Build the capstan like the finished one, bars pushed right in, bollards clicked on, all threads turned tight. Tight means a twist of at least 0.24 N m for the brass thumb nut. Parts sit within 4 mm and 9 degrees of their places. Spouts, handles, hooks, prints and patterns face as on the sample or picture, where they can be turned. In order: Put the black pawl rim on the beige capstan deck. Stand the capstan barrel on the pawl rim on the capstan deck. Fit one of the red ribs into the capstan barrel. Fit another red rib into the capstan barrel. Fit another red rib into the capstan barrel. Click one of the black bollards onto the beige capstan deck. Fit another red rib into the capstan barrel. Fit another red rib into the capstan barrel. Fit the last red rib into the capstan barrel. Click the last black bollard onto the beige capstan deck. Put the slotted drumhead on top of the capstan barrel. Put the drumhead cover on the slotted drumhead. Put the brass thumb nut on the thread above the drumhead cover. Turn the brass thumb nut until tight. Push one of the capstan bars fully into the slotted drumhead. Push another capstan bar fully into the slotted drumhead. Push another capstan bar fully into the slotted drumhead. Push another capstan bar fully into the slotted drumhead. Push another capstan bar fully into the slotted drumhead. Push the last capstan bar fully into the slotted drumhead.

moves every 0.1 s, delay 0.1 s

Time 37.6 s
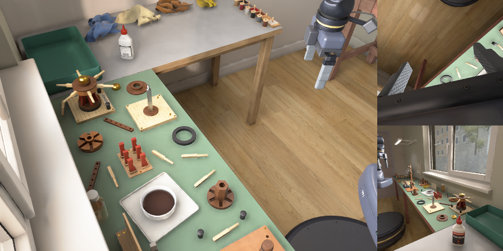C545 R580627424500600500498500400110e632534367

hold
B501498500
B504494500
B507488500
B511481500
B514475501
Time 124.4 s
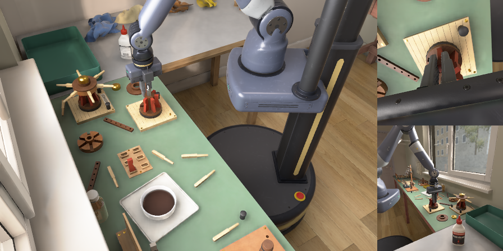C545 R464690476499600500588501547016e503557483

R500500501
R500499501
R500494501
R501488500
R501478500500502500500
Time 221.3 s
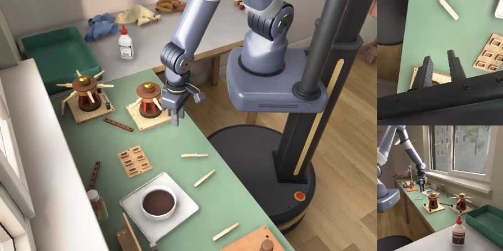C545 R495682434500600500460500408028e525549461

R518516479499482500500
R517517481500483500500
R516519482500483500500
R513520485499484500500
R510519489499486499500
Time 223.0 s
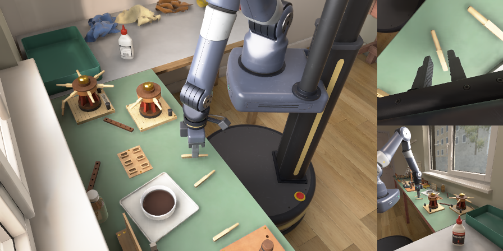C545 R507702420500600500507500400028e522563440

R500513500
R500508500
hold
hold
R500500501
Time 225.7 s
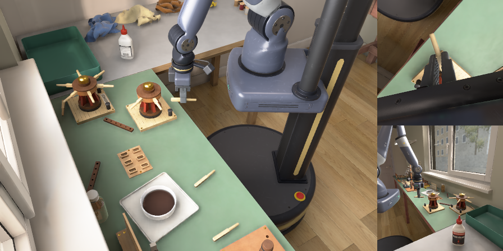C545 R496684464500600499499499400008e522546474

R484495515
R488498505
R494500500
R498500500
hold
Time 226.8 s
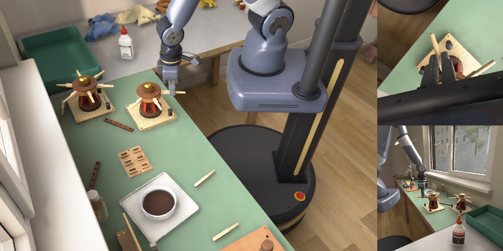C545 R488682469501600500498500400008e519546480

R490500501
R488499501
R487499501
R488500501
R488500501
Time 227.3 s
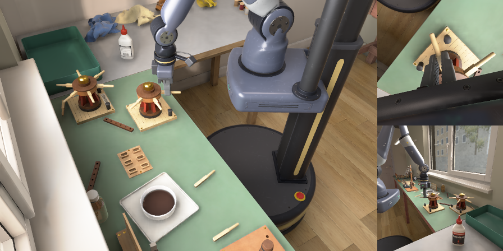C545 R483682469501600500498500400008e517547480

R491499501
R493499501
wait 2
R496500500
R499500500
hold
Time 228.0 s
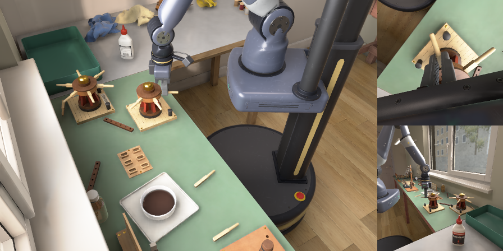C545 R482682469501600500498500400008e516548480

hold
R499499501499500500520
hold
hold
hold
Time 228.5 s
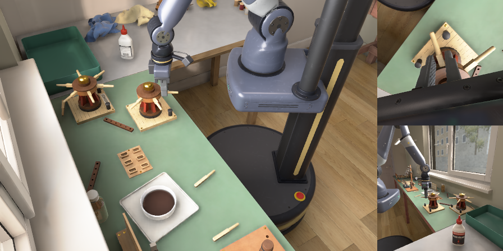C545 R481682469501600499498499400028e516548480

R501499500
R501495500
R501490499
R504485492500497501500
R509483481500493501500
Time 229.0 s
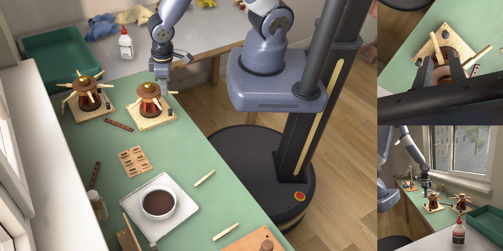C545 R481679469501600499499499400028e518546480

R515491468500489500500
R519501459500487500500
R521507455500487500500
R521510454500487500500
R521512454500486500500
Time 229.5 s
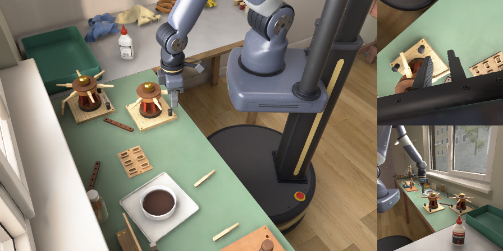C545 R492679447500600500523500403028e525545468

R521514454499486500500
R520515454499486500500
R520515456499486499500
R520516456499486499500
R520517456499487500500
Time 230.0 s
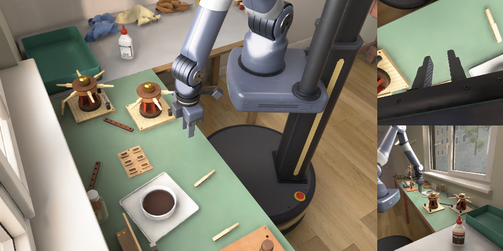C545 R503687422500600500548500412028e527552451

R520518456499487500500
R518517459500487500500
R516516464500488500500
R514515471499490500500
R509512481499493500500
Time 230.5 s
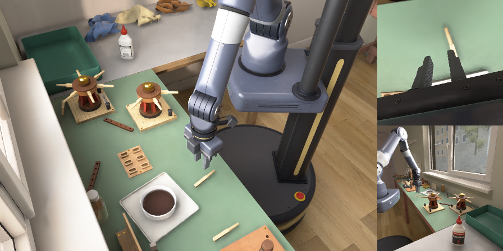C545 R512695403500600501565501424028e531561437

R505508490499496500500
R502503496
hold
hold
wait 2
R500504501
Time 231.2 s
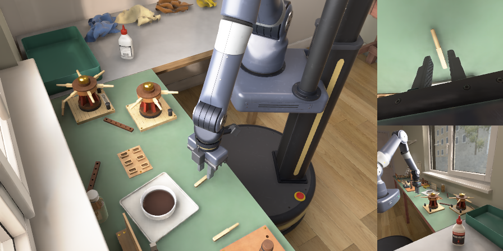C545 R514698398500600500569500427028e532564433

R500509501
R500514501
R500516501
R500513501
R500508500
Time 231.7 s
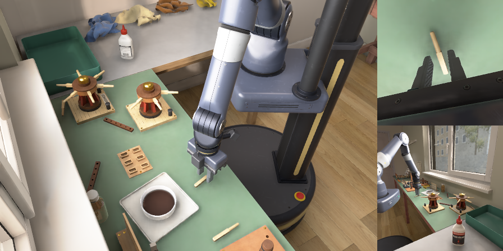C545 R514704398500600500569500427028e530568430

R500503500
hold
hold
R500499501500500500472
hold
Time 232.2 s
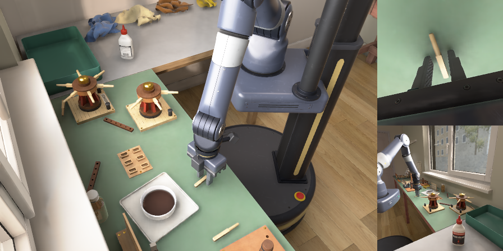C545 R514706398500600500569500427026e530570429

hold
hold
hold
hold
R501497501
R501492502
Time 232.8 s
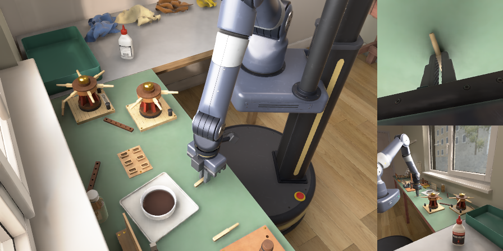C545 R514706398500600500569500427008e530570429

R498485508500499500500
R494479519500498500500
R491475532500497500500
R488473541500497500500
R487474546500496500500
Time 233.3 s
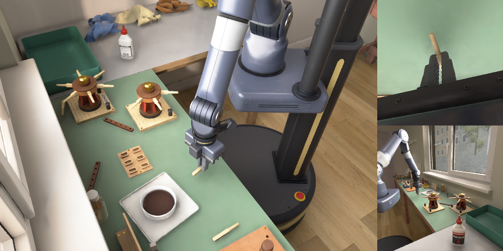C545 R512698406500600499571500429008e529562436

R486475548501496500500
R486477548501496500500
R486478549501497500500
R486479549500497500500
R485479550500496500500
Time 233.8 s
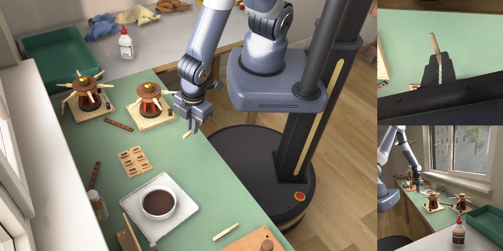C545 R503684434500600499576499435008e528547461

R484481550501496500500
R484482551501496500500
R484484551501496501500
R484485552501496501500
R483489551501496500500
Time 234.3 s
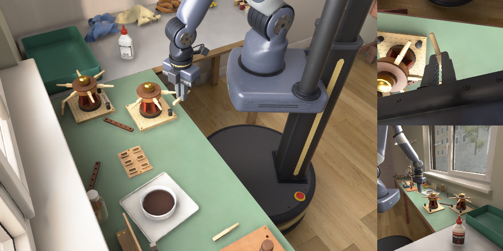C545 R494674460500600499580500441008e530540480

R481492552501497500500
R480499551501497500500
R480507549501496500500
R482518539501496500500
R486528523500497500500
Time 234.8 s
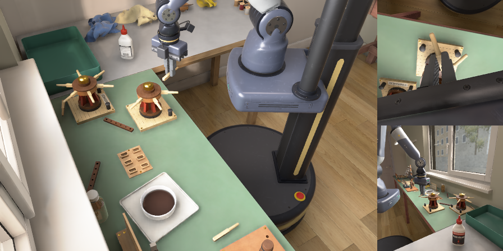C545 R485673484500600499584499446008e526541490

R489527507500498501500
R492515496
R495503493
R498500496
hold
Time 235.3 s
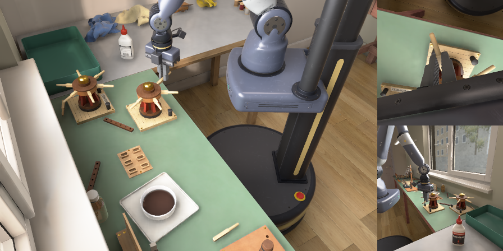C545 R479682488500600500586500448008e515547491

hold
hold
R499499498
R498499496500499499500
R497499495
R496499495500500500500
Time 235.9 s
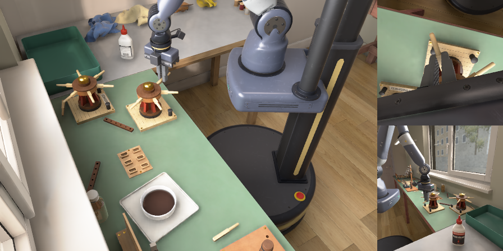C545 R478682487501600500586499449008e514548490

R496499493
R495500492
R495500492
R495500492
R495499492
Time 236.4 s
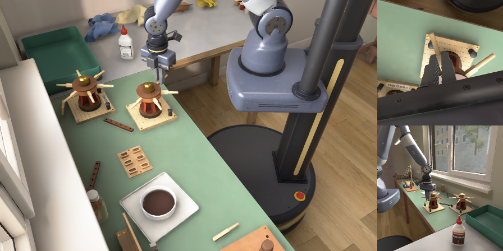C545 R476682483501600500586499449008e513548488

R495500493
R497500495
R497500495
hold
hold
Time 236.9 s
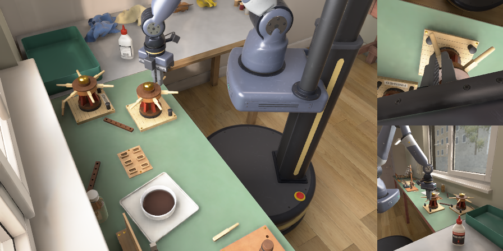C545 R475682481501600500586499448008e513549487

R498500498
R499500500
R500500500
hold
hold
R500500499500500501520
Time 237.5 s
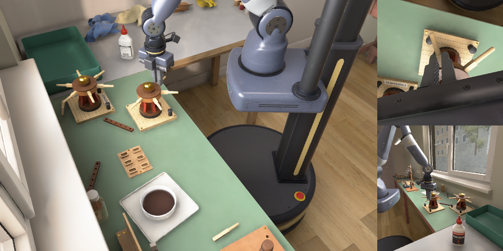C545 R475682481501600500586499449008e513549487

hold
hold
hold
hold
hold
R500496501
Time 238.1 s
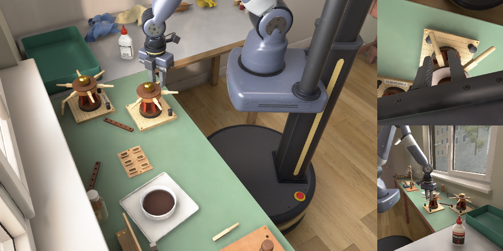C545 R475682481500600500586500449028e513549487

R500491501
R502483497
R504474492500502500500
R509471481500503500500
R514476466500504500500
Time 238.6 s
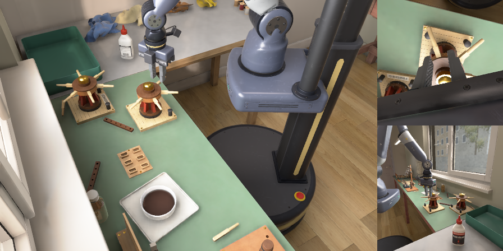C545 R476672477500600500584500447028e523543486

R518483455500505499500
R520491451500505499500
R520496450499504500500
R520500450499504500500
R520503450499505500500
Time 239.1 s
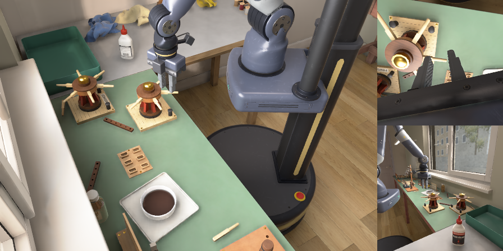C545 R486667454500600500580500440028e530541478

R520505450499505500500
R520507450499504500500
R520508450499504500500
R519509451499505500500
R519510450499505500500
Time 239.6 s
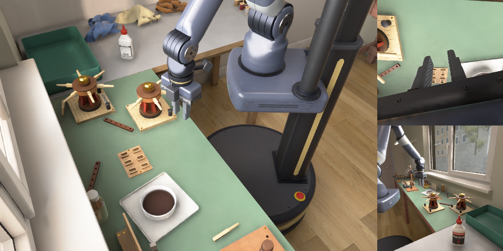C545 R498671424500600500574500433028e533545461

R519512451499505500500
R520513451500505500500
R520513451500504499500
R519513453499504499500
R519514453499505500500
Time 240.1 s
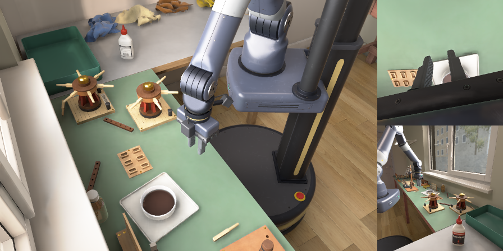C545 R509678398500600501568500427028e535553444

R519515453499505500500
R519516453499504500500
R519516454499504500500
R519518454499505500500
R518519455499505500500
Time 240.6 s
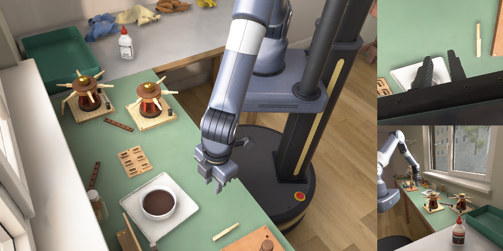C545 R519686375500600500562500421028e539564430

R517521459499504500500
R514521466500503500500
R509518476500503500500
R505514487499502500500
R502508495
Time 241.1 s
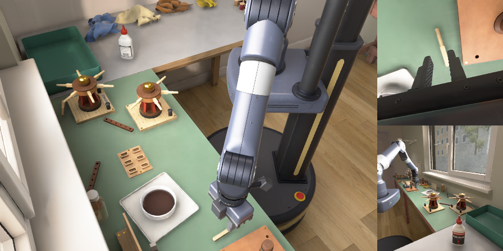C545 R527697356500600501556501417028e543580417

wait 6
R500499501
hold
hold
R500504501
R500509501
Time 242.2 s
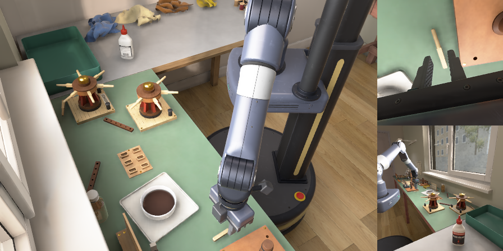C545 R527698355500600500556500417028e543582415

R500514501
R500515500
R500513500
R500509501
hold
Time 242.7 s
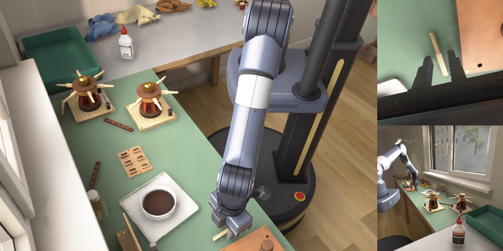C545 R527705355500600500556500417028e542587413

R500500501
hold
hold
R500500501500500500472
hold
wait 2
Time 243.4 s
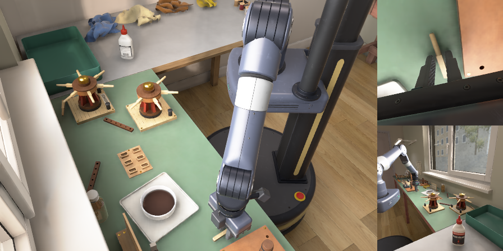C545 R527706356500600500556500417016e542587413

hold
hold
R500496501
R500491502
R496484509500497500500
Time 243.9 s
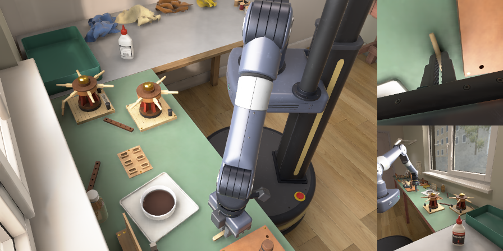C545 R527705356500600500556500417008e542586414

R490479520500493500500
R484475531500490500500
R481474539500488500500
R479473544500487500500
R478474545501487500500
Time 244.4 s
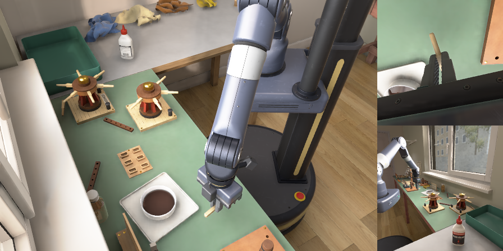C545 R518692372500600499571499429008e538570425

R477475546501486500500
R477477546501486500500
R477477546500487500500
R477477547500487500500
R477479547501487500500
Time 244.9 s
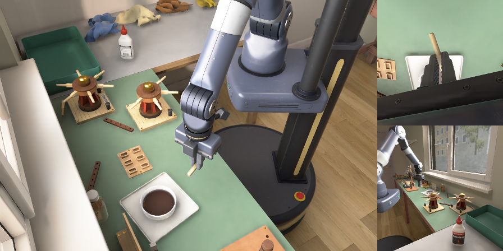C545 R505679397500600499586499449008e533555443

R477480546501487501500
R477480547501487501500
R477480548500486500500
R476482548500486500500
R476483548501487500500
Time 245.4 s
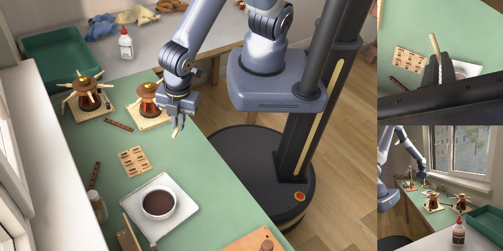C545 R492669422500600499596499473008e530546461

R476484548501487500500
R476485549501486500500
R476486549501487501500
R476487549500487501500
R476490549500486500500
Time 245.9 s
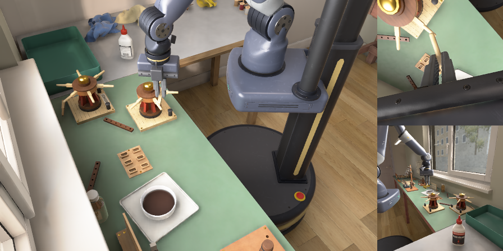C545 R478661448500600499600500497008e530541476

R475492551501486500500
R475495551501487500500
R475498551500487500500
R475505550500486501500
R475512549501486501500
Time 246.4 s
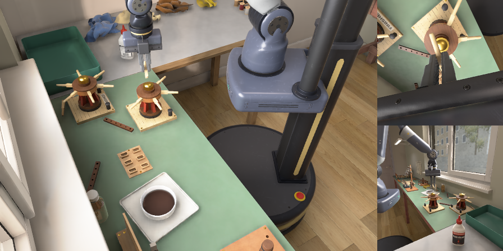C545 R464660475500600499597500523008e524543487

R479522543501487500500
R483534535501487500500
R488542524501487501500
R494543511500488501500
R500531500500492501500
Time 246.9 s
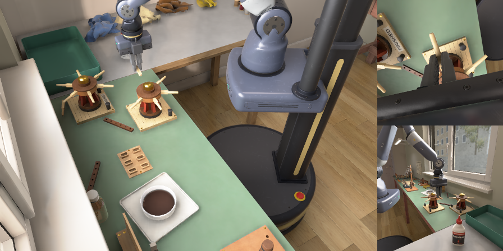C545 R456676491500600500590500544008e510550492

R504515493
R505504492500499500500
hold
hold
hold
hold
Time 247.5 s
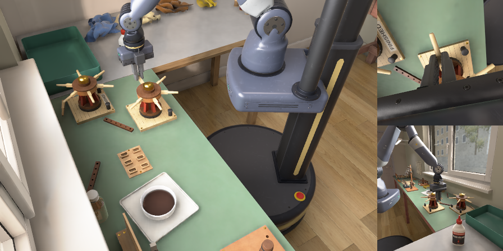C545 R457682488500600500588500548008e505554491

hold
R501499500
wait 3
R502500498
R503500495
R504499494
R504499494
R504500494
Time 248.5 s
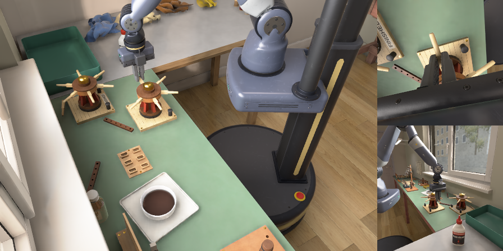C545 R458682487500600500588500548008e506554490

R506499491
R507500489
R507500489
R506499490
R506499490
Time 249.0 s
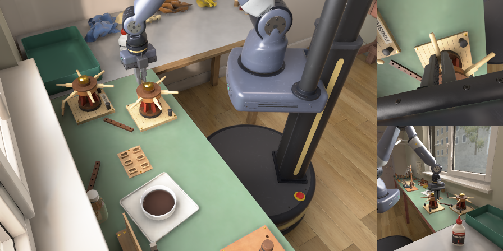C545 R460682483500600500587500548008e507553487

R505499492
R504499494
R504499495499500500500
hold
R503499497
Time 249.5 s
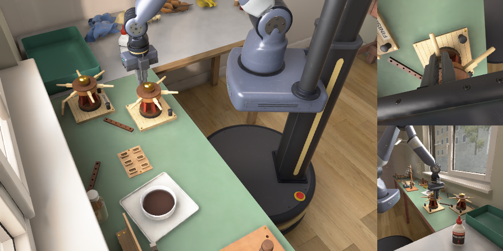C545 R461682481499600501587500549008e507553487

R502499499
R501499499
hold
hold
R502499499499500500514
hold
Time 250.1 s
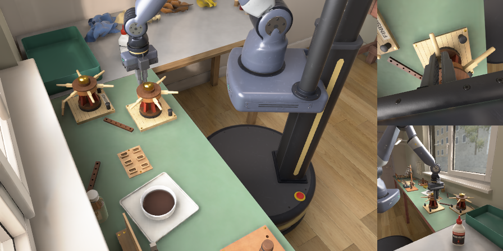C545 R461682481499600501587500549008e507553487

hold
R500500500
R500497501
R501492501
R497484498
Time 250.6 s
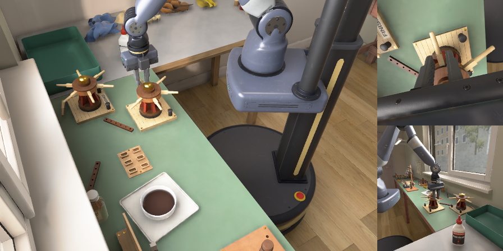C545 R461681481499600500587500549022e508553487

R491476493
R481472487
R470474481501499500500
R465481479505498502500
R468488482510497506500
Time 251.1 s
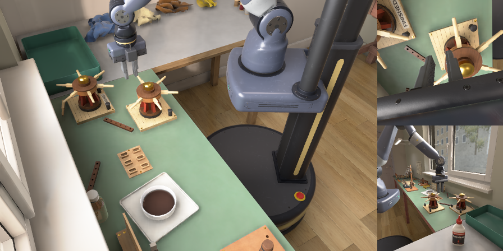C545 R449668473498600503587500550022e510551483

R471492485513496509500
R471494486515495510500
R470497486515495511500
R470499486514495511500
R471501486514495511500
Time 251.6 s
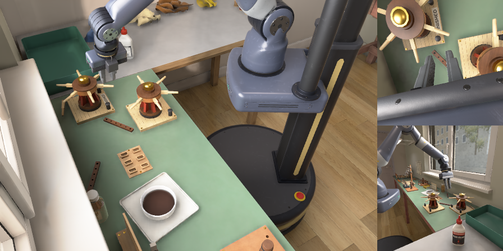C545 R433666464479594528582501558022e506557472

R471503486514495511500
R472507486514494512500
R473509487513494512500
R475512487513495512500
R476515488513495513500
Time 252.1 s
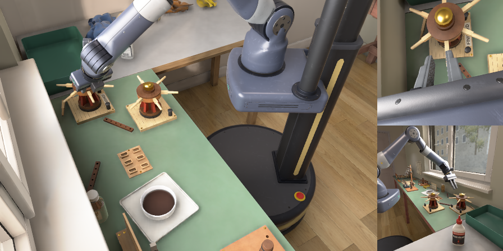C545 R419670457459579545576503565022e501567462

R478519489513495513500
R481521491512495513500
R484526492510495511500
R486534493507496508500
R489537495504498505500
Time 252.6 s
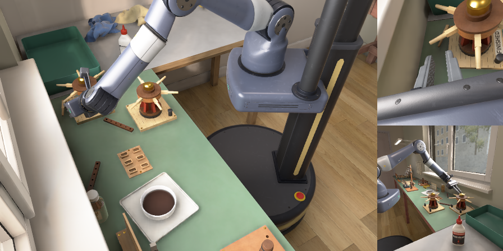C545 R407685451439556555569504573022e492590449

R494538497502499503500
R497530498
R499520500
R500511501
hold
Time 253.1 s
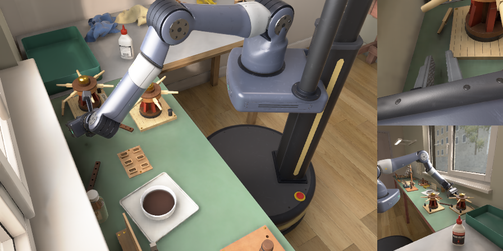C545 R405699449437554556568504573022e489603447

hold
hold
hold
R501499501501501501496
R501499503502502502500
R501498505505504505500
